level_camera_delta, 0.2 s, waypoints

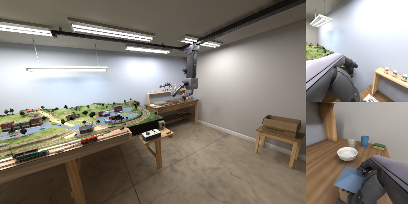R 944 582 3234, -24 87 44, 88 0 48, 43, tips 15 18 124, 23 75 125, 5 75 125, -13 75 122, -33 72 109. L 231 139 2676, -25 65 71, 95 30 6, 96, tips 15 12 123, 26 -105 124, 5 -106 125, -16 -106 122, -40 -102 103. Base. Camera 566, -1 19 98, 100 6 0

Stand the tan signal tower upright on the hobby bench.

R500507500500500500485t500512498i499493499m500495498r500498500l498499500 L500500500 B500499500
